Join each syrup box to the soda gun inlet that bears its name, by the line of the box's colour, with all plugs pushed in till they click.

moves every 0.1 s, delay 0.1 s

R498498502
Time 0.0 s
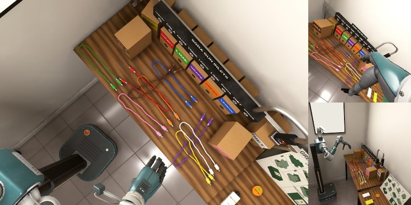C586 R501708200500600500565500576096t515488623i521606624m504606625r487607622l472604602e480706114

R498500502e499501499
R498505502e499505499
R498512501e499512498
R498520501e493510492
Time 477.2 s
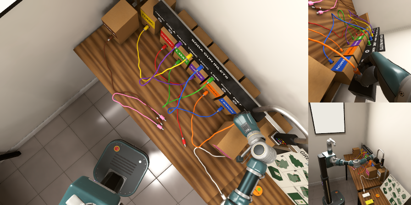C586 R611768249538585538430500571006t516530624i517558625m507545563r489544555l478542551e569729147

R490501491t500499500i499501500e500498487
R487502487t500499500i499502500
R489500488t501498500i500504500
Rt500497500i499507500m500498503r500498504l500499504
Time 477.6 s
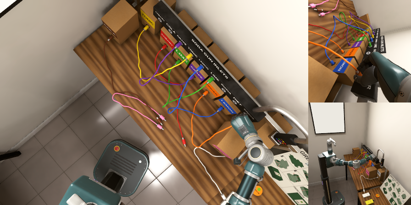C586 R608768245538584538430500571010t516528625i516561625m507545563r489544555l478542551e570728140

Rt499499500i499505500m500499503r501496505l500499503
Rm500499507r500499505l501498505
Rm500500505r500500503l500500503
Rr500500502l500501503
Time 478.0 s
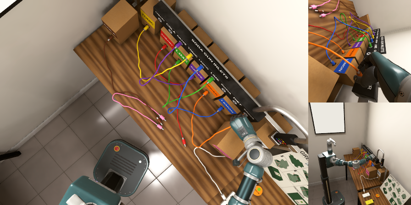C586 R608769245538584538430500571013t516527625i515566625m507543569r490541561l478540556e570728140

Rm500500502r500500502l500500503
R498499499m500500502r500500502
Rm500500502r500500502
Rm500500502r500500502
Rm500500502r500500502
Rt499506500i500495500m499500502r500499502l501499501
hold
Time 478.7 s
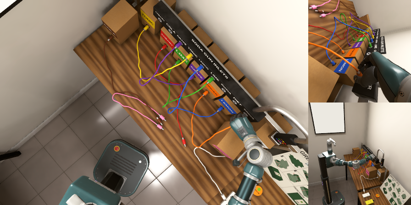C586 R607769245538584538430500571013t515527625i515566625m507543573r490541565l478540559e570728140

R499499500t500506500i501494500
Rt500505500i501494500
Rt500505500i500494500
Rt500500499i500494500
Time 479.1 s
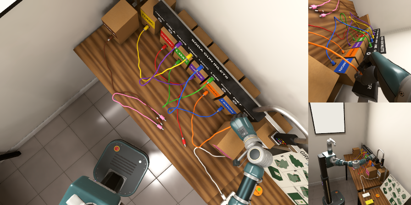C586 R608769245538584538430500572003t515533625i516560626m506543574r490540566l479539560e570728140

Rt501511496i502490496r500500499
R500497501t503531486i506471485m500500498r500500497l500500498
R502497502t506546473i510459470m501500497l501500497
R505497504t506545472i510459470r500500497
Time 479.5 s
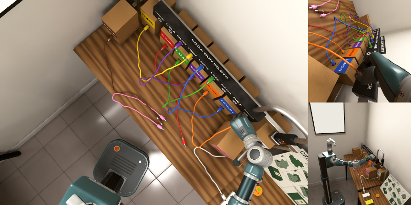C586 R608768245538585538430500571000t516536624i516556625m506543574r490540565l479539559e570728141

R508498506t507548468i511456465m500500497r500500497l501501497
R511498508m500500497r500500497
R513498509t505544469i511453465m500500497r500500497l500500498
R513499510m500500497r500500497l500500498
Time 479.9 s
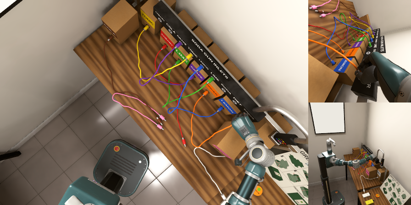C586 R609768246537585537430500571000t519542622i517560625m506544570r490540561l479540555e569728144

R514499511
R512499511t504540471i510449464m500500497r500501498l500501498
R512499511502502499500
R512499511m500500497r500501498l500501498
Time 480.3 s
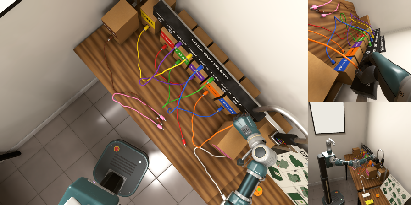C586 R610768246536585537429500570000t520544621i518562625m506544566r490540559l479540553e569729147

hold
hold
R510499510t503540472i508449464m500501499r500501499l500501499
R502499505t501535478i507453470m500501500r500501500l500501500
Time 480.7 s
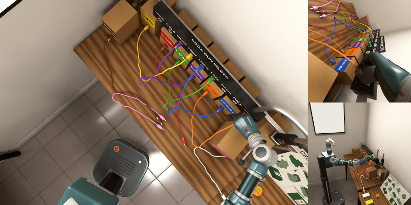C586 R611768246536586537428499570000t521544621i518562625m506544564r490541557l478541551e569729148

R494499500t497514493i502472488m500500505r500499502l500499501
R493498500t495490502i498498499m500498508r500499505l501498505
R494496500t496483502i498508500m500498508r500499509l501498508
R494488499t495484502i497512501m500500506
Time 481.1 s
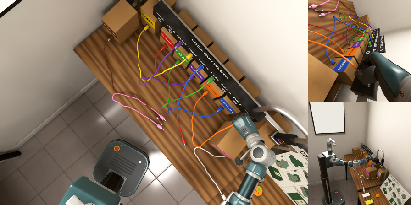C586 R610768246537585538429499571000t519539623i518559625m506543568r491540559l478540553e570729143

R491481497t495486501r499501504e499491496
R482474495t498495500i499503500r500500502
R475473494t500501500i500499500
R476478496t501503500m500500501
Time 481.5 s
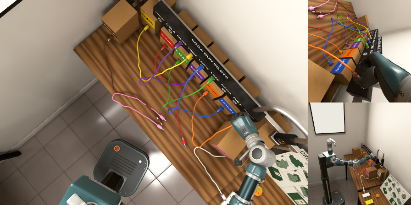C586 R606762246538584538430499571019t514522624i515570626m506543574r490541566l479539559e569726141

R482486498
R490493499
hold
hold
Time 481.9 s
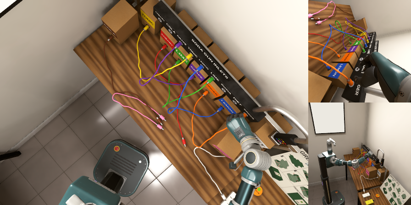C586 R599756245538584538430499571016t515525624i515569626m507543574r491540566l479539559e569724137

hold
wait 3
R491490494
R483480488500502499500
R468475480502505497500
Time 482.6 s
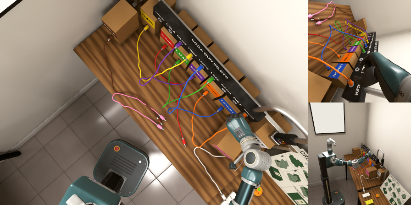C586 R599755244538585538430499572016t515525624i515569626m507543574r491540566l479539559e569724136

R456479475504508495500
R446486476505509493500
R443493482505510493500e494505469
R441500496505510493500e496498486
